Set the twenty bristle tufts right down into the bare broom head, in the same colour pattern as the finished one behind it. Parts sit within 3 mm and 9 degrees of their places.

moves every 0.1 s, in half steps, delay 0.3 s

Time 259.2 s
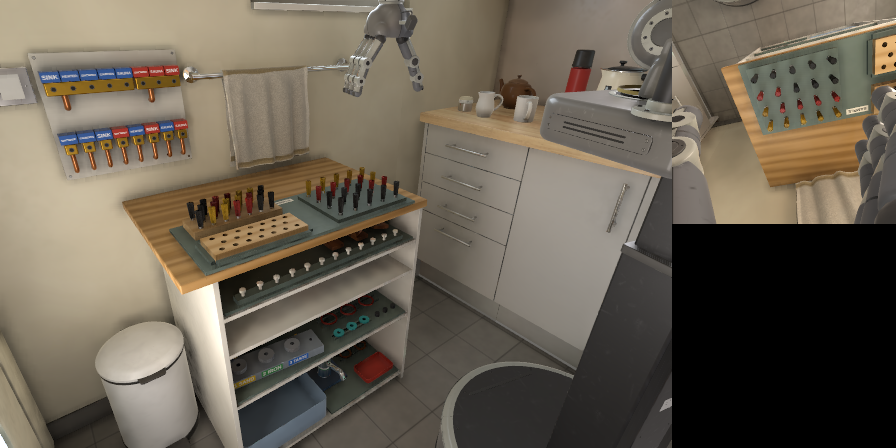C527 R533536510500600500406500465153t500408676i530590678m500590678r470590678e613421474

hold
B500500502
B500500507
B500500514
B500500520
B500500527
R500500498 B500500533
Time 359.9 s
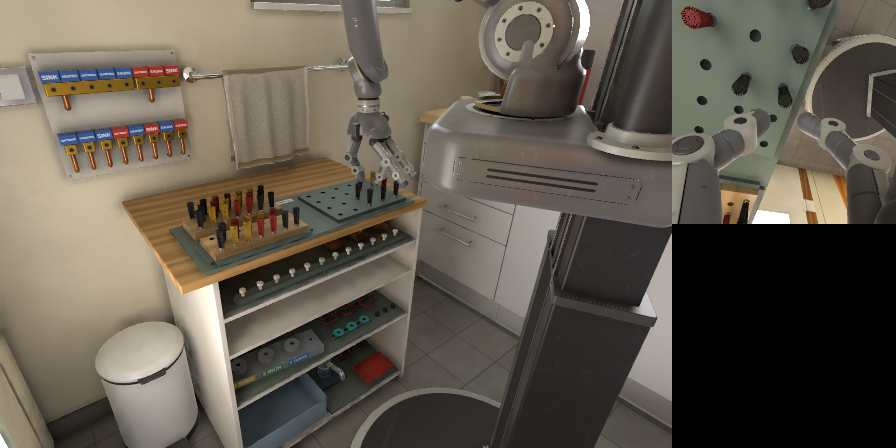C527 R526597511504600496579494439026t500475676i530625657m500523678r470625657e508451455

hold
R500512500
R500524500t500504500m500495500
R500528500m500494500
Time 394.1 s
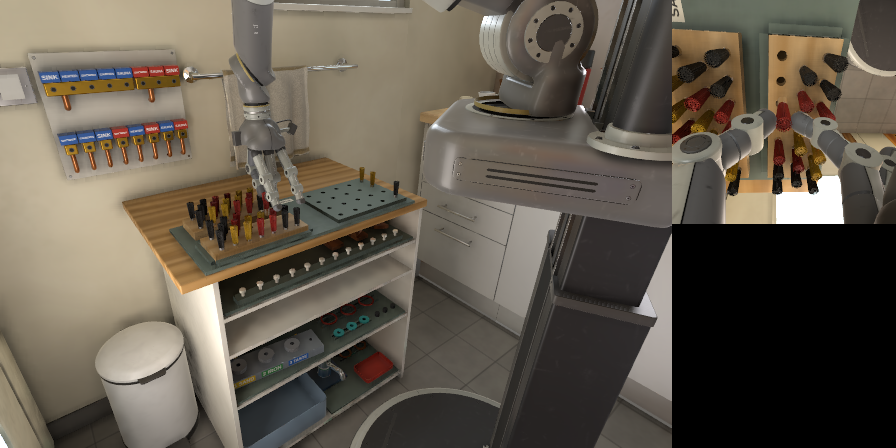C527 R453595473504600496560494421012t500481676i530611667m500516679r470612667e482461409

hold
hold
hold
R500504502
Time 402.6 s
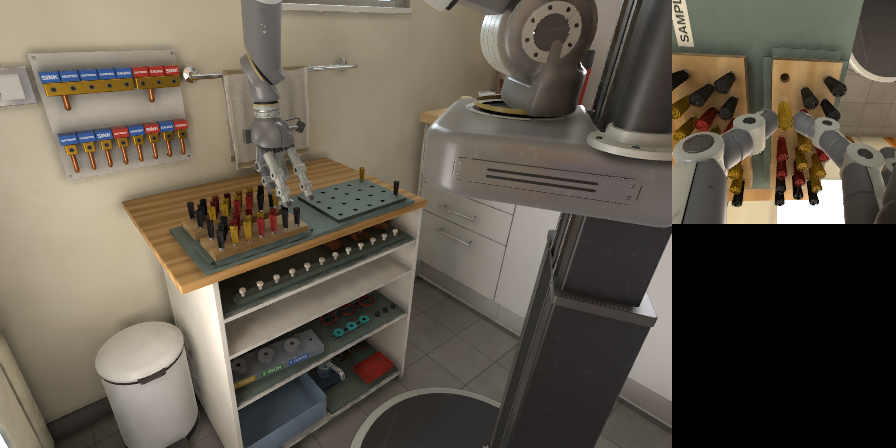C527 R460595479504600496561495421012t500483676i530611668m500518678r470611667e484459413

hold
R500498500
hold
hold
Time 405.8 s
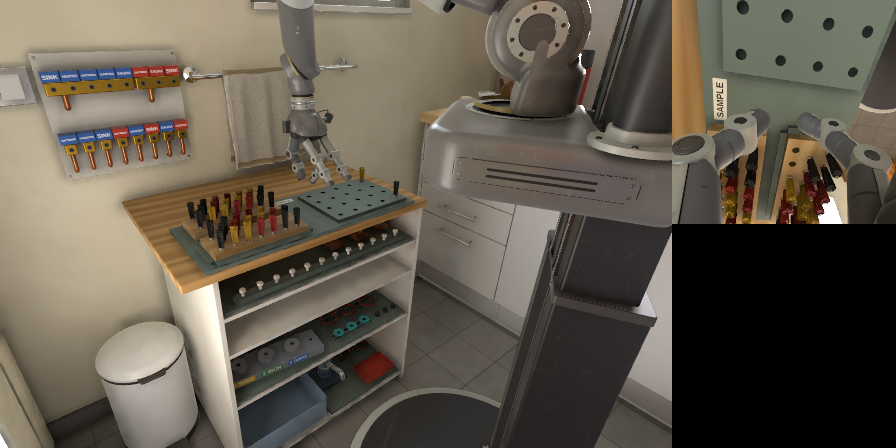C527 R488594515503600496571494430026t500474676i530625657m500523678r470624657e492460441

R568498585500490500500
R568500583500490500500
R568500585502492500500
R568500583502492500500
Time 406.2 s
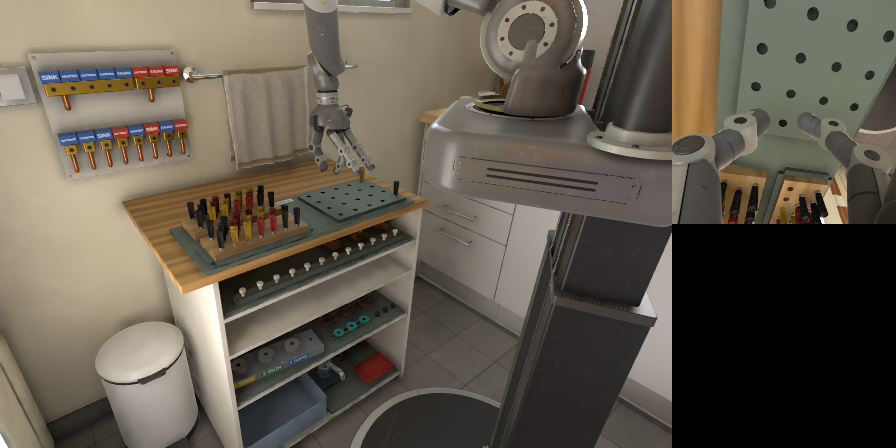C527 R502594532504600496575494435026t500474676i530625657m500523678r470624657e500464457

R566504579
R559508574
R540516552
R521524528
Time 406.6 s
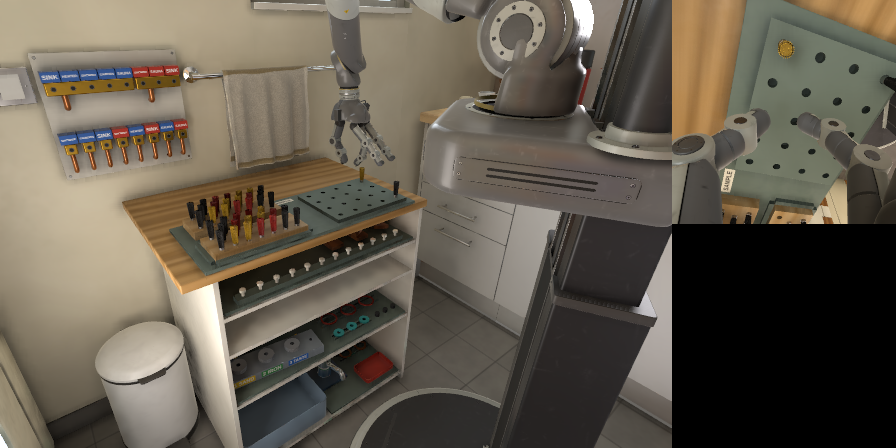C527 R519595552504600496579494439026t500474676i530625657m500523678r470624657e510470471

R507516509
R502504502
hold
hold
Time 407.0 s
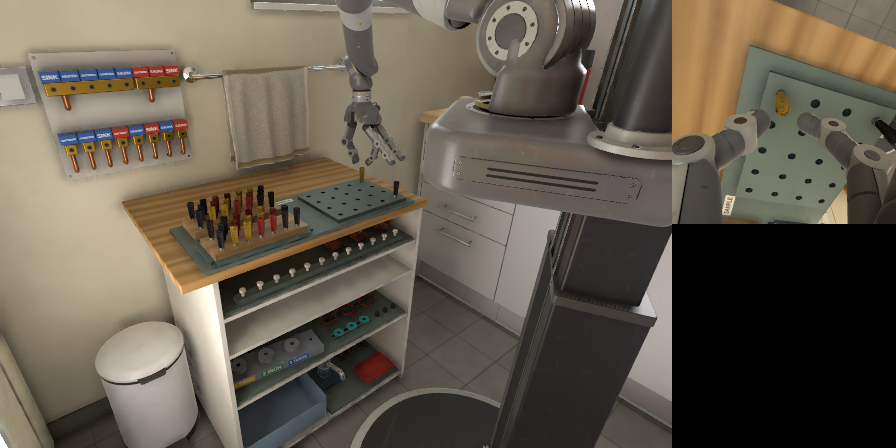C527 R523599558504600496579494439026t500474676i530625657m500523678r470624657e514477477

R498512498
R498524498t500505500m500496500
R500530500m500495500
R500526500t500506500m500495500
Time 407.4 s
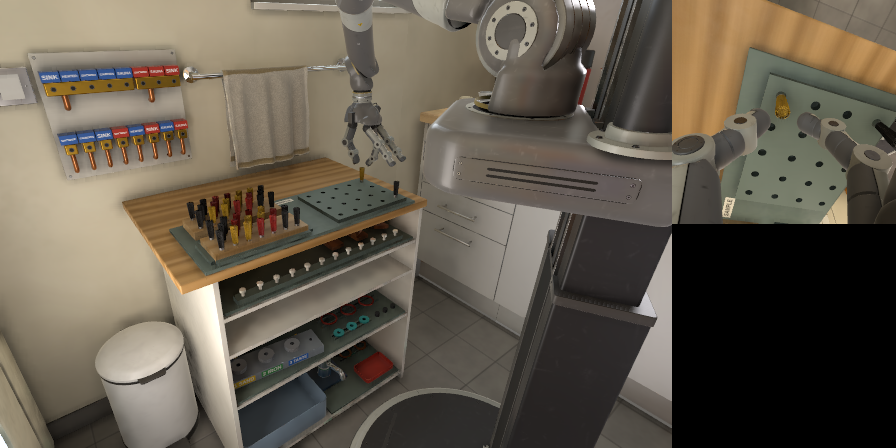C527 R523600558504600497579494439026t500475676i530625657m500523678r470624657e514477477

R500514500t500506500m500495500
R500504500t500505500m500495500
Rt500501500m500499500
R500498500t500502499i500498502m500495498r500497503
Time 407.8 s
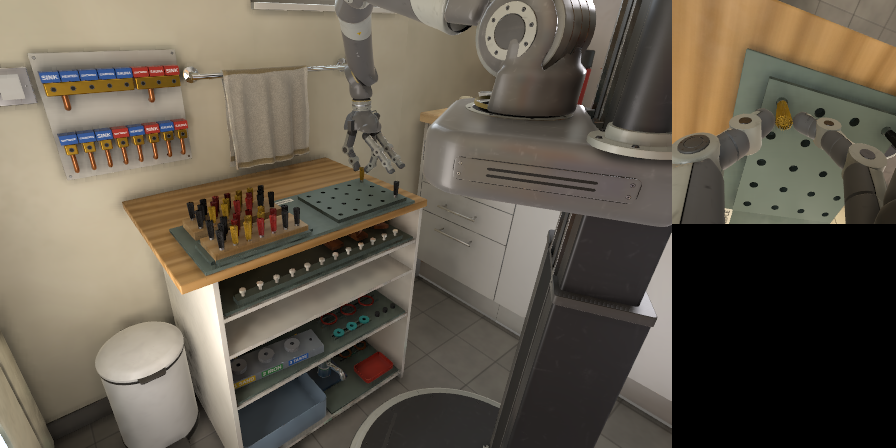C527 R523605558504600497579494439015t500480676i530625657m500518678r470624657e514480478

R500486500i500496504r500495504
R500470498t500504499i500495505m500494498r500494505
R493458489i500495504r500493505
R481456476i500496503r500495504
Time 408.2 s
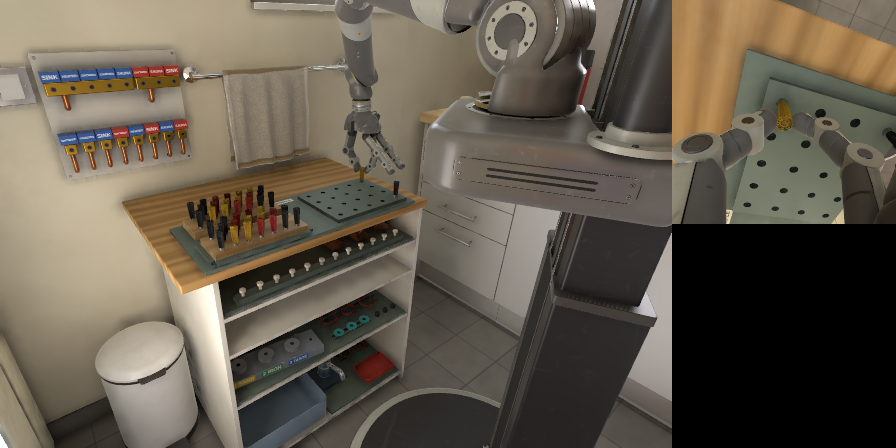C527 R524603558504600497579495439013t500481676i530622660m500517678r470621660e514480478

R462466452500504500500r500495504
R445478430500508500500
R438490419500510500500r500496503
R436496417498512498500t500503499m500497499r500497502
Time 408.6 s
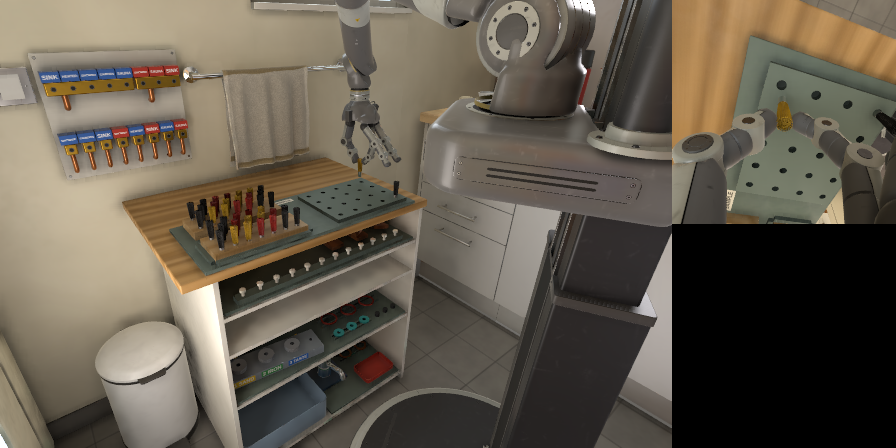C527 R517595550504600497577495437011t500482676i530613666m500516678r470614665e511471472

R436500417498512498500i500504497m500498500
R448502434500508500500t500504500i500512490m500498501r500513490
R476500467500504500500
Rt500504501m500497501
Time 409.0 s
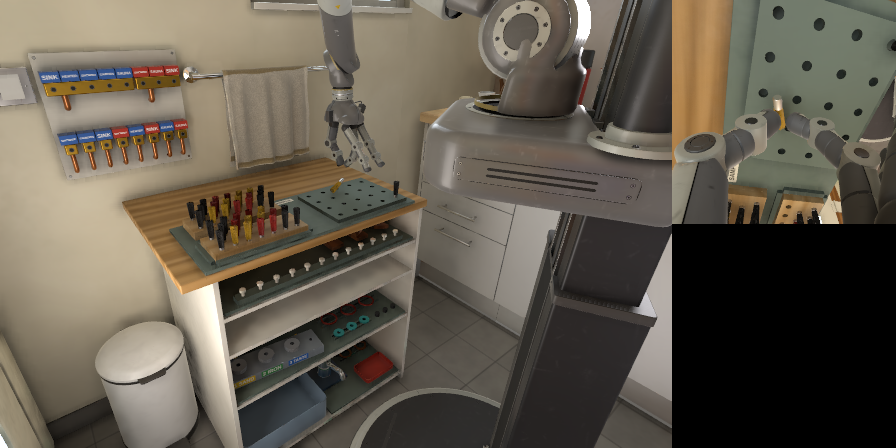C527 R503594532504600497572495431003t500485675i530614666m500511677r470612667e501464458

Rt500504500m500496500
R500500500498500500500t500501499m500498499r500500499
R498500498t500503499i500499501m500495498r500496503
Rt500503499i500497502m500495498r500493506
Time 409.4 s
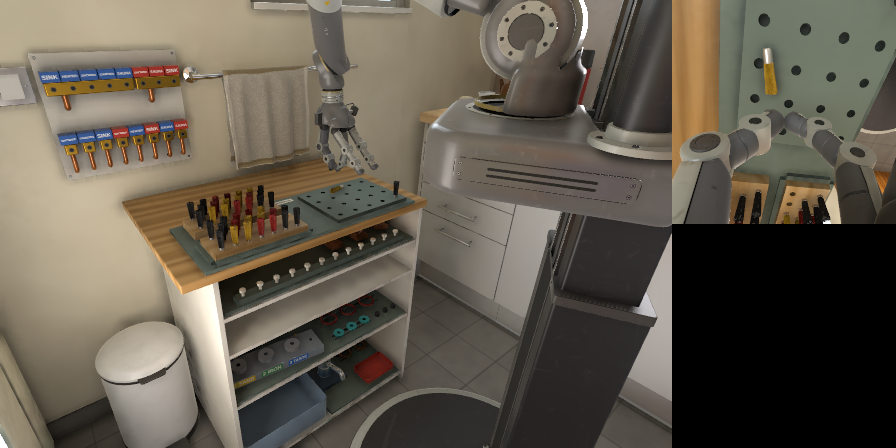C527 R502594530504600497571495430000t500489676i530622659m500510678r470624657e499463455

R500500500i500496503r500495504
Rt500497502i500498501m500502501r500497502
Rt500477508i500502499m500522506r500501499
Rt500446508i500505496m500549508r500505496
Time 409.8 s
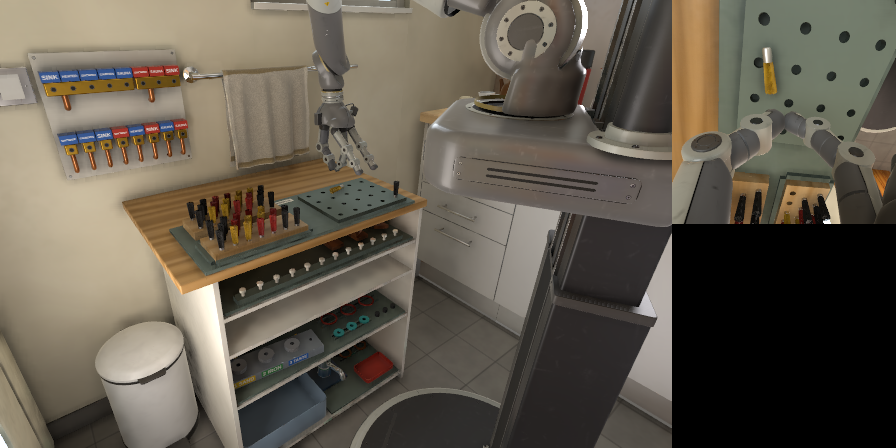C527 R501594530504600496571495430000t500489676i530619662m500509678r470619662e499463455

Rt500430500i500505496m500559503r500506495
Rt500448496i500503497m500557494r500505496
Rt500467493i500502498m500538492
Rt500481494
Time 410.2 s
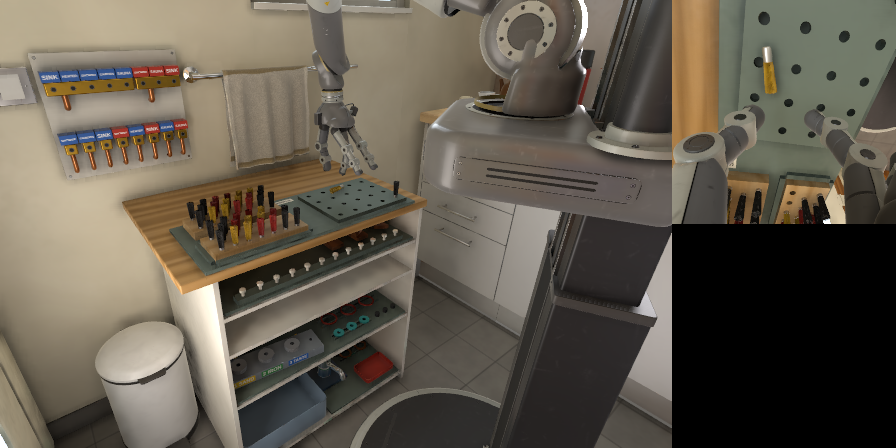C527 R501594530504600496571495430085t500445685i530623659m500553686r470622659e499463455

Rt500488495
Rt500494497m500501499
R500500500500488500500t500506498m500491499
R500500502500474500500t500509499m500489500
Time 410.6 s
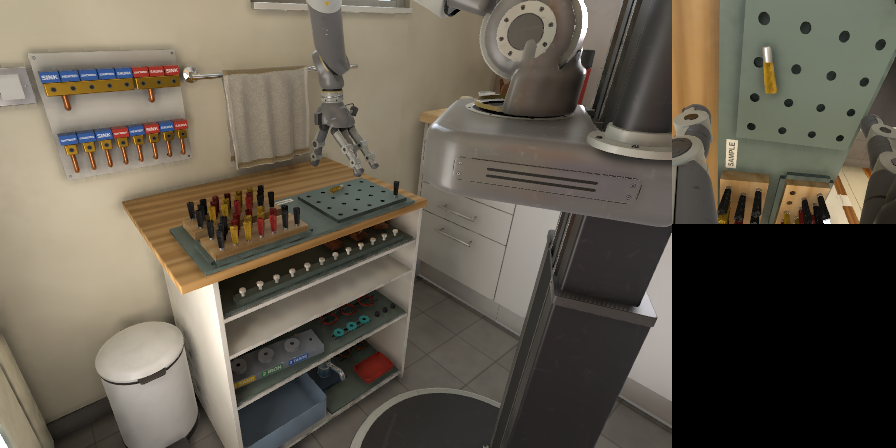C527 R501594530504600496571495430153t500411678i530624657m500590679r470625657e499463455

R500498502500466500500t500509499m500490500
R500498502498464500500t500508499m500489500
R500498502498464502500t500507499m500490499
R498500502500464502500t500507499m500490499
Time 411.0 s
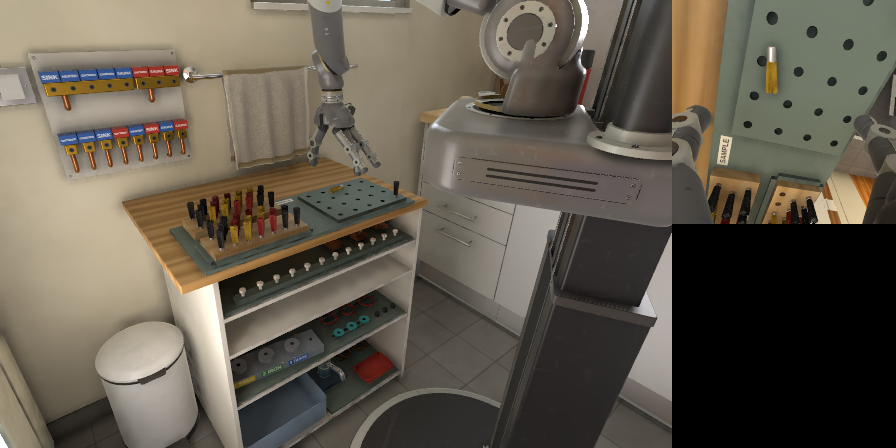C527 R501594530504600497582495443137t500419677i530625657m500579679r470625657e500462455

R498500502500464500500t500507500m500489500
R500500500500464500500t500507500m500488500
R500498502500466500500t500508500m500488500
R500498502498466500500t500509500m500488500
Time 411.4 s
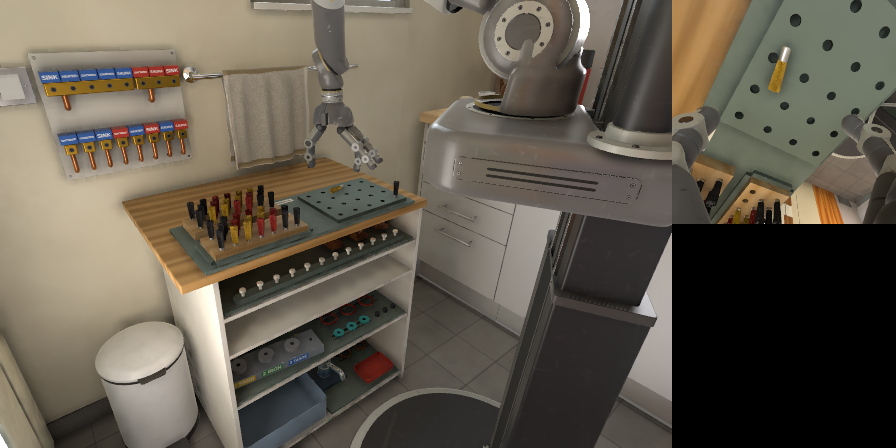C527 R501594530505600497595495468115t500427676i530625657m500565678r470625657e503460457

R498498502498464502500t500509500m500488498
R498500502500464502500t500509500m500488493
R500498502500464500500t500509500m500488488
R500498500498464500500t500509500m500487485
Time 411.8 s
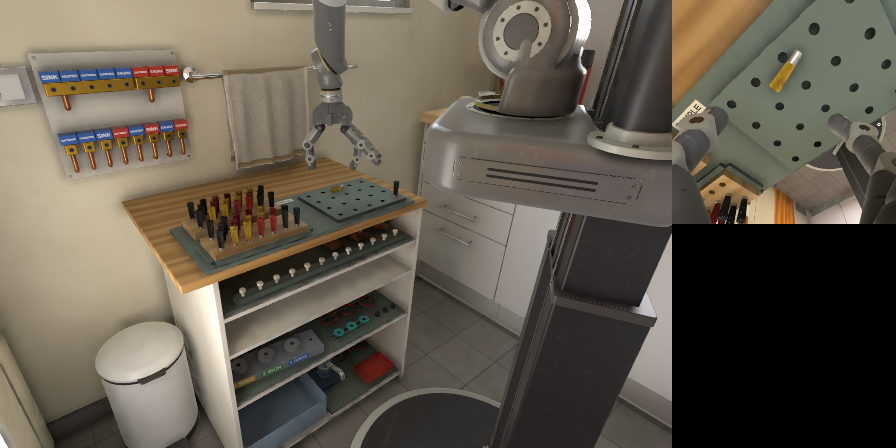C527 R501593531504600498600495496091t500436676i530625657m500550678r470625657e506458459

R500498502498466500500t500510500m500489489
R500500502500466500500t500509498m500490495
R500500502500464502500t500511490m500491498
R500500500498464502500t500512486m500494499
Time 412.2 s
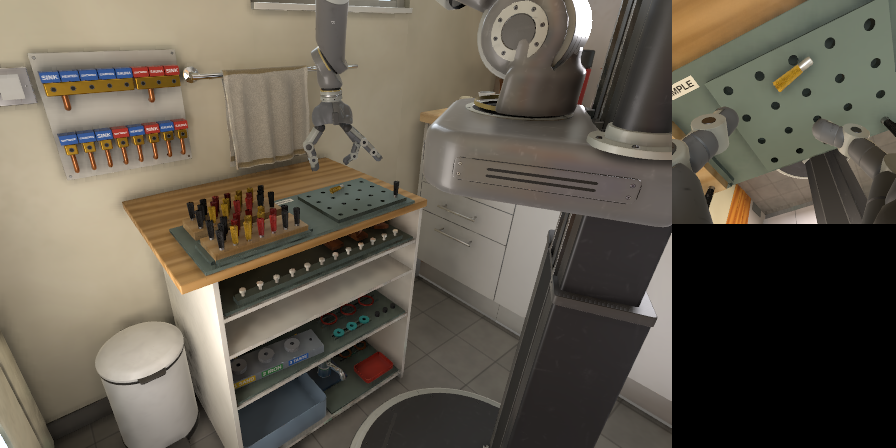C527 R501593531505600499596496527061t500447676i530625657m500532661r470625657e508457461

R500498502500464500500t500512485m500496500
R498498502500466500500t500511490
R498498500498466500500t500508495m500499500
R500500502498464500500t500506499
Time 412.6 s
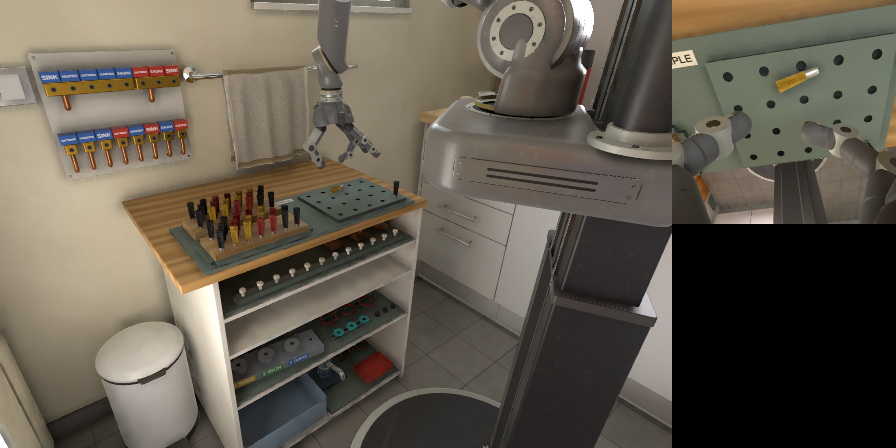C527 R501593532504600500585496553038t500463661i530625657m500524660r470625657e511455462

R500500502500464502500t500505500
R500500502500464502500t500505501
R500500500498464500500t500504500i500498502m500497499r500498502
R500500502500464500500t500501500i500501500m500500499r500500501
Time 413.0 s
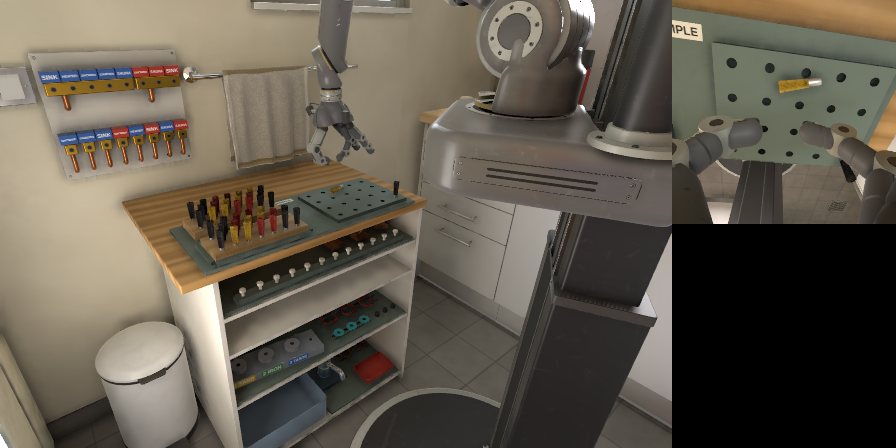C527 R501593532504600500566497575030t500471658i530625657m500524660r470625657e514454464

R498500502500466500500t500501500m500501500
R500500502498466500500t500501500m500501501
R500500502498464502500
R500502502500464502500r500501499
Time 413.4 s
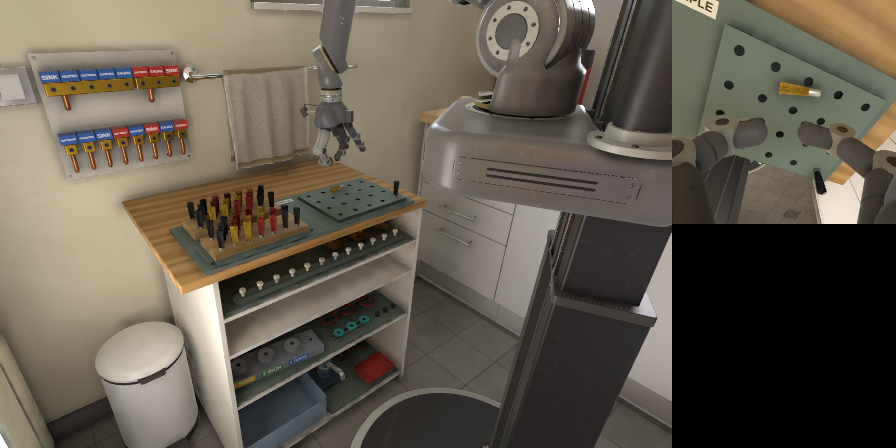C527 R501593532504600501543498590027t500473658i530625657m500523660r470624658e517453466

R500500500500464500500
R498500500498464500500
R500500502498466500500r500502498
R500502502500466500500
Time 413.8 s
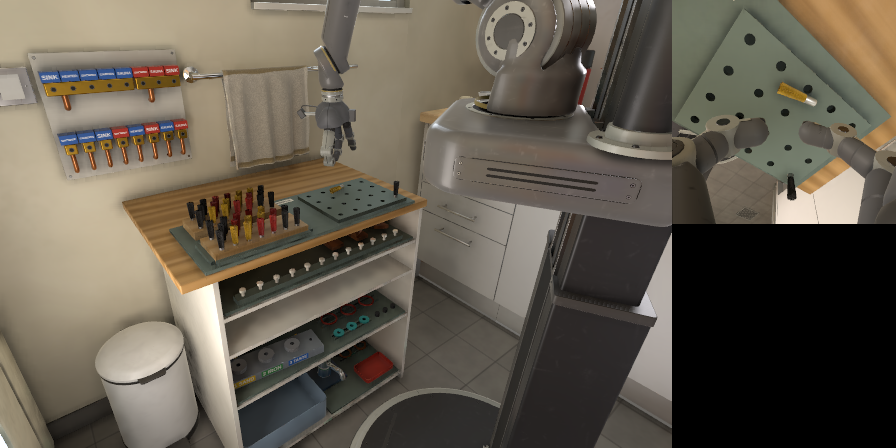C527 R501593533503600501519498598026t500474658i530624657m500523660r470623658e521452468

R500502502500464502500
R500500500498464502500
R502500502498466500500
R500500502500464500500
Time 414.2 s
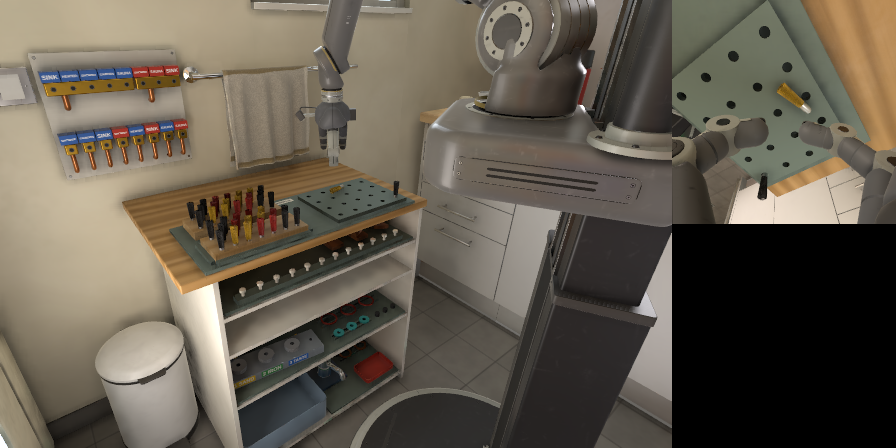C527 R500594533502600501491499600026t500474658i530624657m500523660r470623659e524452470

R498502500500464500500
R500502502500466500500
R500502502498464502500
R500500502498464502500
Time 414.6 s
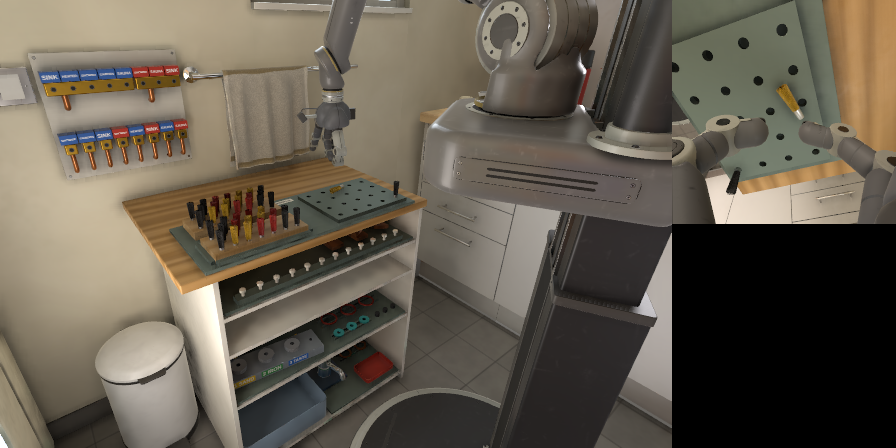C527 R500594534501600501461500592026t500474658i530624657m500523660r470623659e527452472

R500500502500466500500
R500500502500464500500
R498500500498464500500
R500500502498466500500
